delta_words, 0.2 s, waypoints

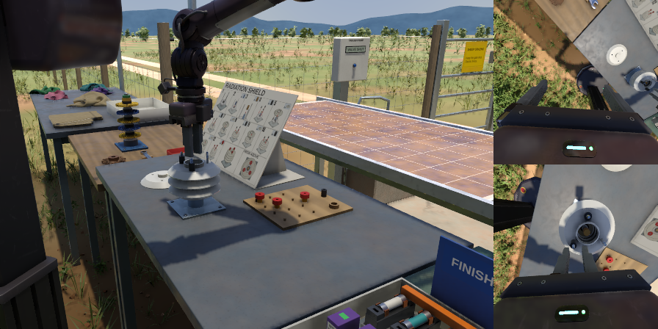R -131 273 932, 0 100 0, 50 0 86, 24. L -528 -3 1223, 0 100 0, 94 0 -34, 110. Base. Camera 440, 0 32 95, 100 0 0

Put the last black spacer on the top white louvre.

R right 34 up 11 away 8 tipaway 0 L right 0 tipaway 0 B500500500
